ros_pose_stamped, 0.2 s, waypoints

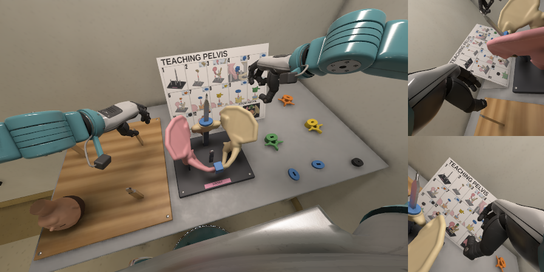R 482 -261 220, 12 11 -99, 99 8 13, 28, tips 16 17 107, 16 77 108, 6 44 74. L 500 100 150, 31 -11 -95, -66 69 -29, 32, tips 15 -23 125, 23 -70 126, 7 -70 125. Base. Head -15 55. Camera 173 -19 505, 55 -15 -82, -26 -97 0
right_pose: {position: {x: 0.4815, y: -0.2607, z: 0.2200}, orientation: {x: 0.675, y: 0.733, z: 0.083, w: 0.007}}
right_gripper: {position: 0.0283}
right_thumb: {thumb_x: 0.0162, thumb_y: 0.0170, thumb_z: 0.1067}
right_index: {index_x: 0.0160, index_y: 0.0769, index_z: 0.1080}
right_middle: {middle_x: 0.0062, middle_y: 0.0437, middle_z: 0.0742}
left_pose: {position: {x: 0.4998, y: 0.1001, z: 0.1499}, orientation: {x: -0.379, y: 0.910, z: -0.110, w: 0.124}}
left_gripper: {position: 0.0318}
left_thumb: {thumb_x: 0.0148, thumb_y: -0.0234, thumb_z: 0.1246}
left_index: {index_x: 0.0235, index_y: -0.0704, index_z: 0.1258}
left_middle: {middle_x: 0.0065, middle_y: -0.0700, middle_z: 0.1252}
base: {forward: 0.0000, left: 0.0000, turn_left: 0.000}
head: {pan: -0.260, tilt: 0.962}

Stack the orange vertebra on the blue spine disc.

right_pose: {position: {x: 0.4882, y: -0.3143, z: 0.2181}, orientation: {x: 0.664, y: 0.742, z: 0.071, w: 0.057}}
right_gripper: {position: 0.0285}
right_thumb: {thumb_x: 0.0161, thumb_y: 0.0177, thumb_z: 0.1067}
right_index: {index_x: 0.0160, index_y: 0.0763, index_z: 0.1080}
right_middle: {middle_x: 0.0062, middle_y: 0.0439, middle_z: 0.0741}
left_pose: {position: {x: 0.4997, y: 0.1003, z: 0.1498}, orientation: {x: -0.379, y: 0.910, z: -0.109, w: 0.124}}
left_gripper: {position: 0.0315}
left_thumb: {thumb_x: 0.0149, thumb_y: -0.0232, thumb_z: 0.1246}
left_middle: {middle_x: 0.0065, middle_y: -0.0707, middle_z: 0.1255}
base: {forward: -0.0002, left: 0.0001, turn_left: 0.000}
